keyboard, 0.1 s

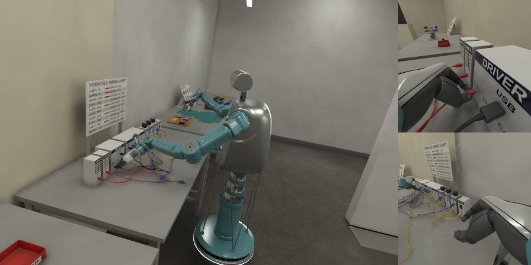R -34 461 1967, 8 74 -66, -99 -1 -13, 16, tips 15 25 125, 15 69 125, 6 43 74. L -359 647 1182, -63 77 12, 19 0 98, 0, tips 15 -38 123, 16 -58 125, 7 -45 63. Base. Camera 694, 5 31 95, 99 -14 0

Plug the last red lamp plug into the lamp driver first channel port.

L> a2 w1
